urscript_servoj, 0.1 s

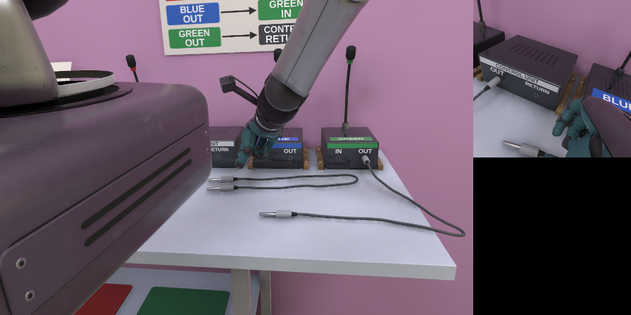R joints 44 80 47 88 -25 7 -17, 619 34 45, -8 42 -90, 98 22 1, 13, tips 17 27 106, 18 66 107, 7 43 74, -10 40 66, -22 39 60. Torso joints 761. Base. Camera -139 -214 328, 90 30 -32, 30 -95 -5
servoj([0.7651, 1.4000, 0.8289, 1.5282, -0.4437, 0.1247, -0.2936])
rq_move(221)
set_thumb([0.017, 0.027, 0.106])
set_index([0.018, 0.066, 0.107])
set_middle([0.007, 0.043, 0.074])
set_ring([-0.010, 0.040, 0.066])
set_little([-0.022, 0.039, 0.060])
set_torso([0.761])
set_base([0.000, 0.000, 0.0000])

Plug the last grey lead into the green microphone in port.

servoj([0.7940, 1.4670, 0.8923, 1.4695, -0.4862, 0.2475, -0.3807])
rq_move(222)
set_ring([-0.010, 0.040, 0.065])
set_little([-0.021, 0.039, 0.059])
set_base([0.000, 0.000, 0.0003])
